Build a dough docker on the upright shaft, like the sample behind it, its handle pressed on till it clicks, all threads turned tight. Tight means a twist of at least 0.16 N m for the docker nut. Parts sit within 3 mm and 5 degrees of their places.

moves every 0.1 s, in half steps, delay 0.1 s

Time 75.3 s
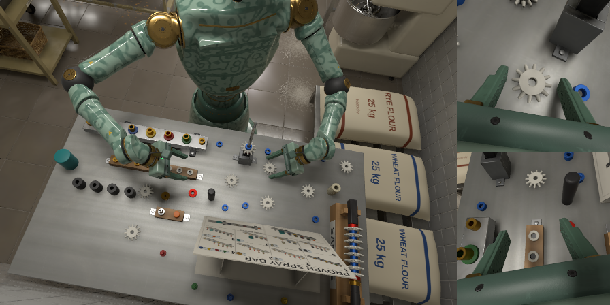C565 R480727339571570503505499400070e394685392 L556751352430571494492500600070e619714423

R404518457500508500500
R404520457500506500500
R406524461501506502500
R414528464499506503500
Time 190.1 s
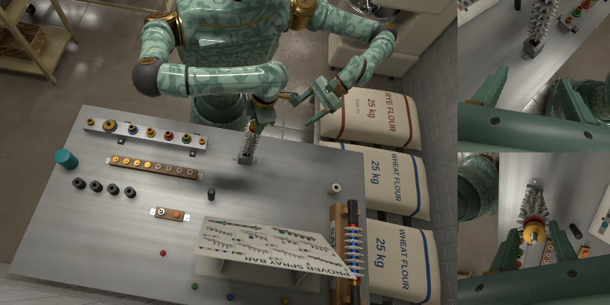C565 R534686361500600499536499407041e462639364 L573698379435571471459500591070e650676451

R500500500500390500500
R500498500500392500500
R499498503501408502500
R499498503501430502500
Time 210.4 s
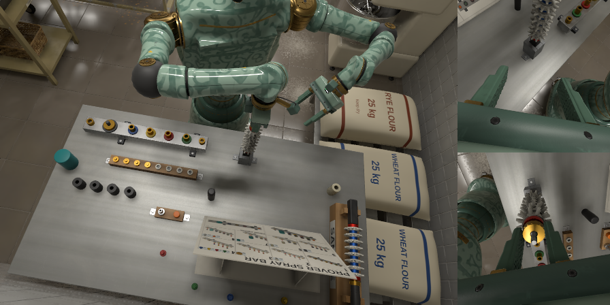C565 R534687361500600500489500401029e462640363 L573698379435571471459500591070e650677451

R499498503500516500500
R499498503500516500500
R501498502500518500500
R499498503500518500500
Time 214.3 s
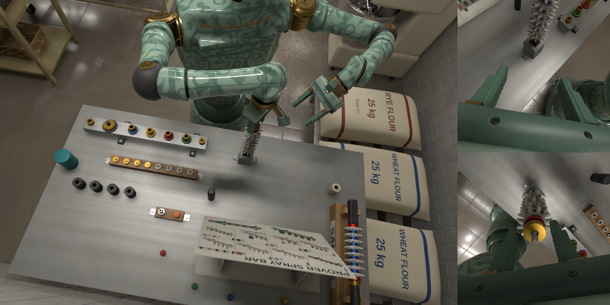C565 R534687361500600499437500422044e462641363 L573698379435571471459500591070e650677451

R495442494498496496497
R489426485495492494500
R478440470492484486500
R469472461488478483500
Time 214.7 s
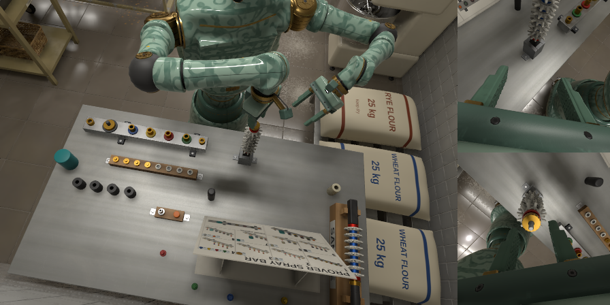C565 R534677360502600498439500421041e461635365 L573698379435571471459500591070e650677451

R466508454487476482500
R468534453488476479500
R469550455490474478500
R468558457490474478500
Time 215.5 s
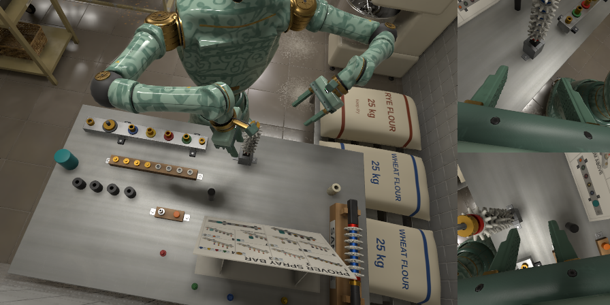C565 R521687341534594489470500405041e432654363 L573698379435571471459500591070e650677451

R467566460496474476500
R467566460496476476500
R468566462498476477500
R468564462500476476500
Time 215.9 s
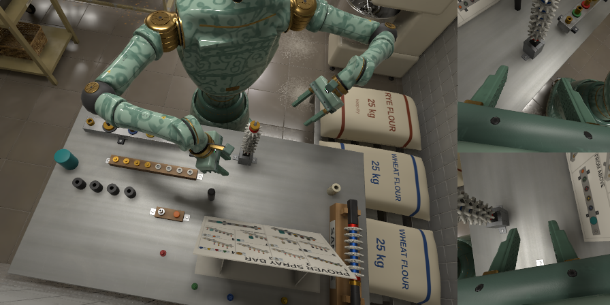C565 R513703331554584495491500400041e420669366 L573698379435571471459500591070e650677451

R468566464500476476500
R469570466501476478500
R478562475502482484500
R488546488500492491500
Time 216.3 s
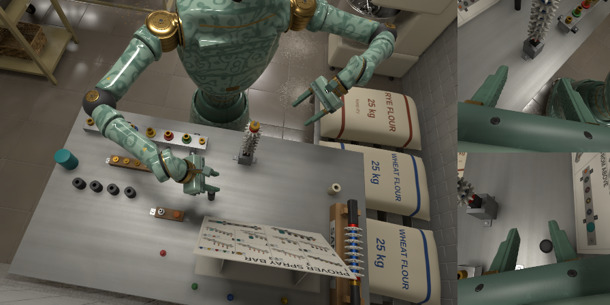C565 R506718322567574507510501400041e417680369 L573698379435571471459500591070e650677451

R497526497498498496500
hold
hold
hold
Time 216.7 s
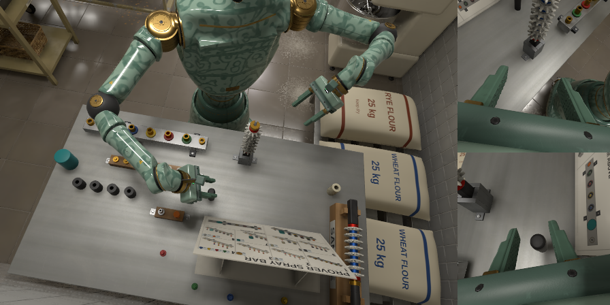C565 R505724320570570510514500401041e418684369 L573698379435571471459500591070e650677451

R496514502
R495532502
R496552502
R499564503
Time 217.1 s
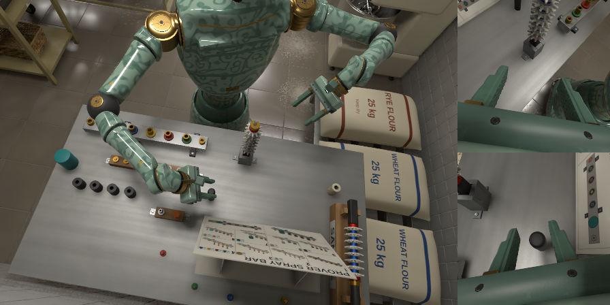C565 R504728321570571510513500401041e418686370 L573698379435571471459500591070e650677451

R499558503
R499542503
R501520502
hold
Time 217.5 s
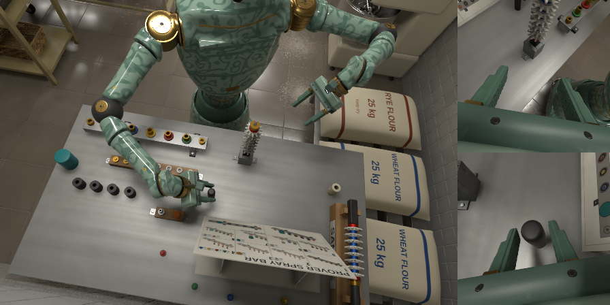C565 R504740321570570510514500401041e419691370 L573698379435571471459500591070e650677451

hold
hold
R498500501500500500460
hold
hold
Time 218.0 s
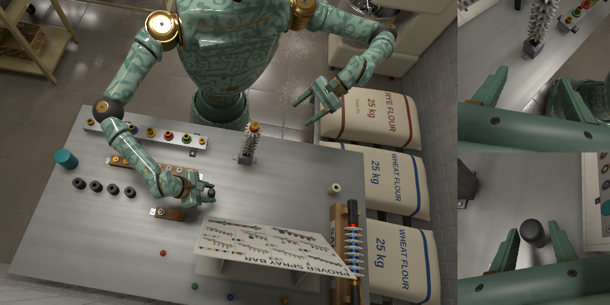C565 R504741321570571510513500401037e419691370 L573698379435571471459500591070e650677451

hold
R500488500
R501470502
R506444508
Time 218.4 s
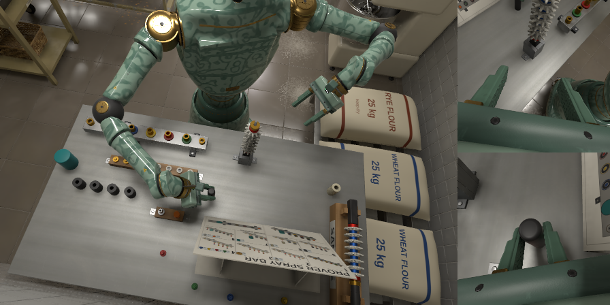C565 R504740321570571510513500401027e419691370 L573698379435571471459500591070e650677451

R513420518
R518406529
R523404538
R528406542
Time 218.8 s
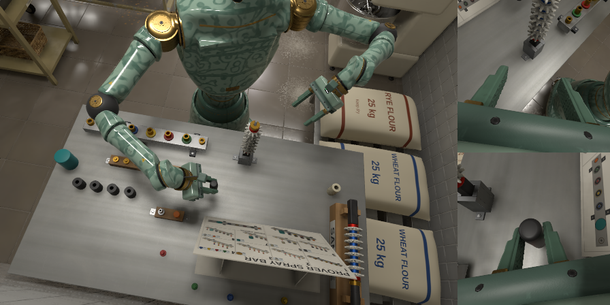C565 R506725324570571509513500401027e416685370 L573698379435571471459500591070e650677451

R528406542502498499500
R528408544
R528408544500498500500
R529408546
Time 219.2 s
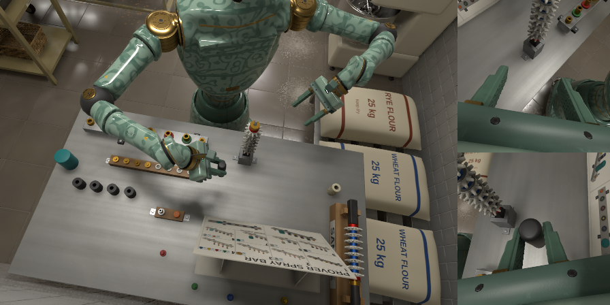C565 R512704334570571510514501401027e415677370 L573698379435571471459500591070e650677451

R533410549
R534412551e517456490
R534414553
R535416554
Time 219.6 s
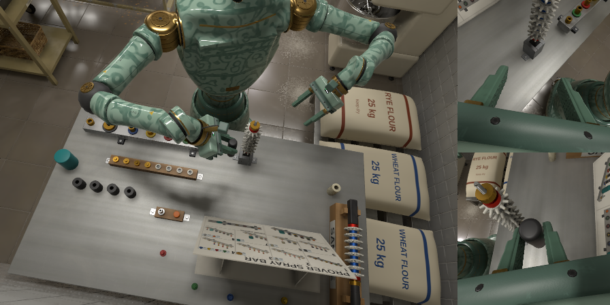C565 R518687343570571510514500401027e418669368 L573698379435571471459500591070e650677451

R537418558
R539428553499498498500
R542448545
R543472533
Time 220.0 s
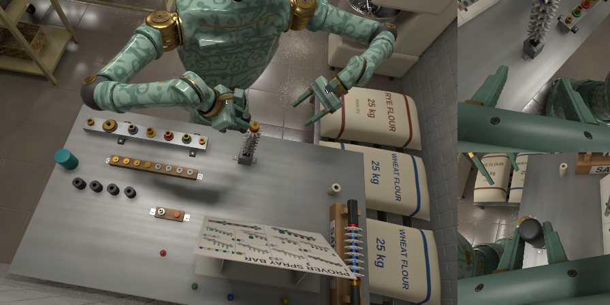C565 R527668356570571510515500401027e424660365 L573698379435571471459500591070e650676451

R540492521
R529502511
hold
hold
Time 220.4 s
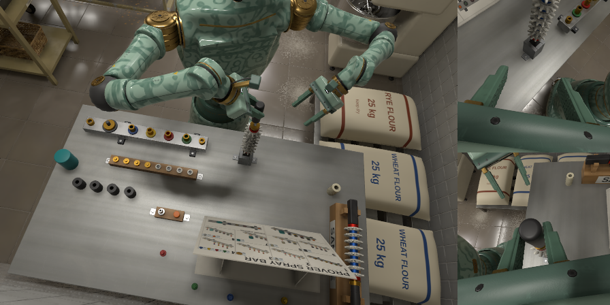C565 R535665361570571511515500401027e431657363 L573698379435571471459500591070e650676451

R498500501
hold
hold
hold
R498504501
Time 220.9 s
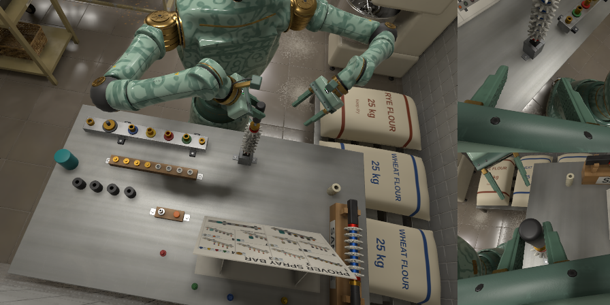C565 R535665361570571511515500401027e432657362 L573698379435571471459500591070e650676451

R498508501
R498508501
R498508501
R498508501
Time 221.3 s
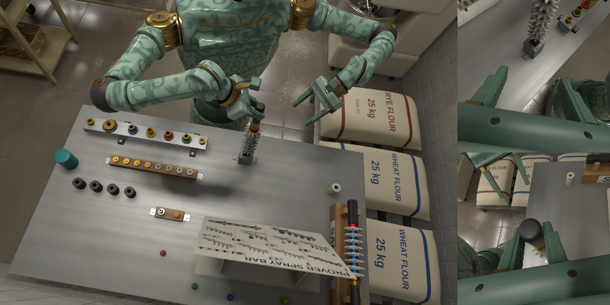C565 R535667361570571511515500401027e431658362 L573698379435571471459500591070e650676451

R500510500
R500510500
R499510503
R499508503
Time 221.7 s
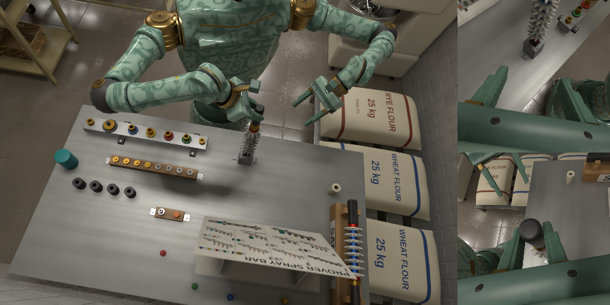C565 R535669361570571511515500401027e431660362 L573698379435571471459500591070e650676451

R500508500
R500508500
R498510501
R498510501
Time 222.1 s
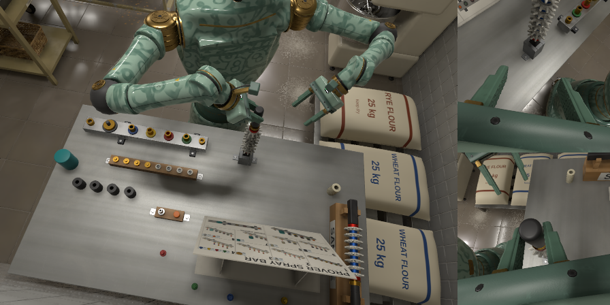C565 R535671361570571511515500401027e430661362 L573698379435571471459500591070e650676451

R499508503
R501508502
R500498500
hold
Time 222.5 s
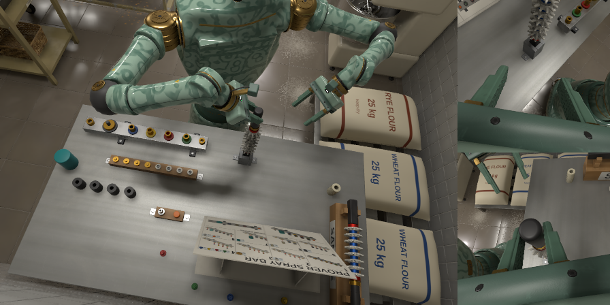C565 R535673361570570511515500401027e430662363 L573698379435571471459500591070e650676451

hold
hold
hold
hold
R499504503
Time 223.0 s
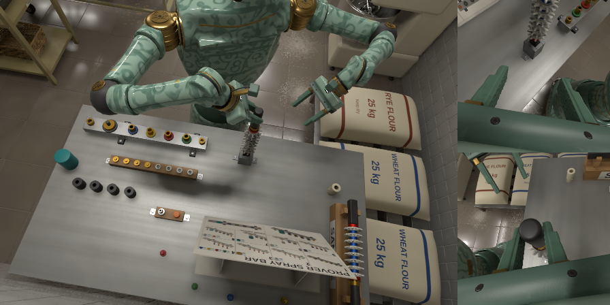C565 R535673361570571511515500401027e430661362 L573698379435571471459500591070e650676451

R499508503
R498512501
R500516500501500502500
hold
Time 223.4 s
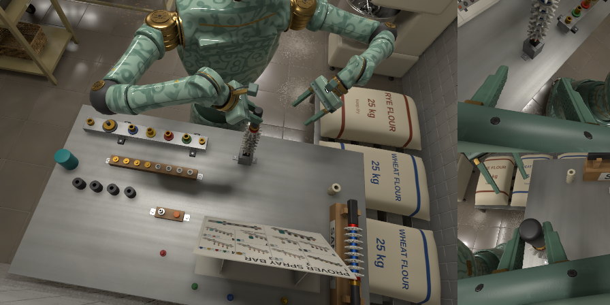C565 R535673361571570511515500401027e429662363 L573697379435571471459500591070e650676451

hold
R502508499
R500502500501500502524
R500500500
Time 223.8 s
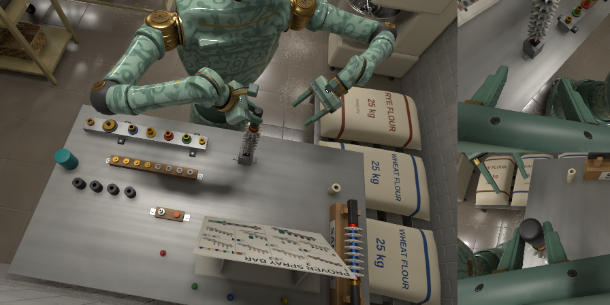C565 R535673361570570511515500401027e430662363 L573698379435571471459500591070e650676451

hold
hold
R498498501
R486498498
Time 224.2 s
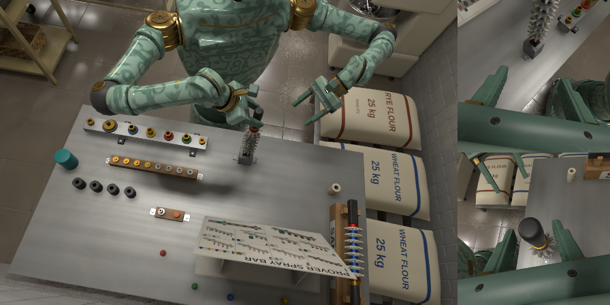C565 R535673361570570511515500401051e430662362 L573698379435571471459500591070e650676451

R468496497
R445492494
R428488491
R416486487
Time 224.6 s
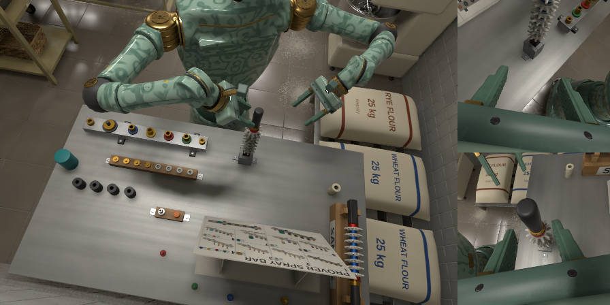C565 R526672360570570511515500401051e424662365 L573698379435571471459500591070e650676451

R414486488
R414486488
R421488489
R438492493
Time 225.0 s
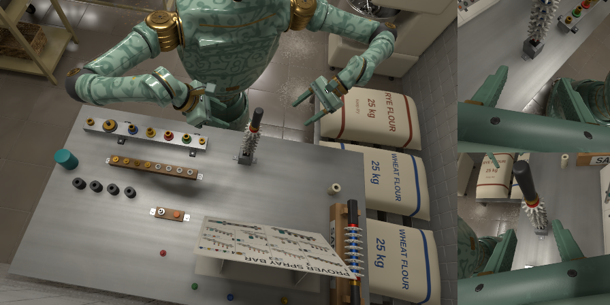C565 R508669357570570511515500401051e410663373 L573698379435571471459500591070e650676451

R459494496
R479496498
hold
hold
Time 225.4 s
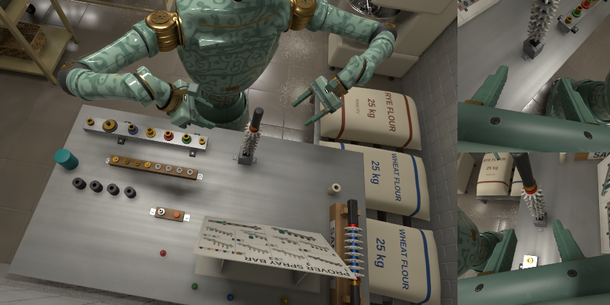C565 R500668356570570511515500401051e404664378 L573698379435571471459500591070e650676451

hold
hold
hold
hold
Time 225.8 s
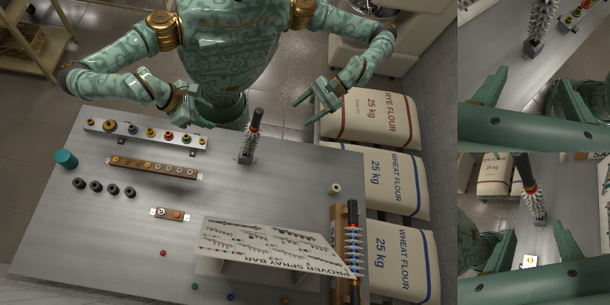C565 R500668356570570511515500401051e405664378 L573698379435571471459500591070e650676451

hold
hold
hold
hold
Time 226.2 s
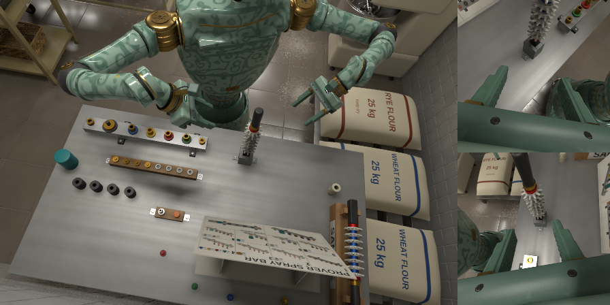C565 R500668356570571511515500401051e405664378 L573698379435571471459500591070e650676451

done
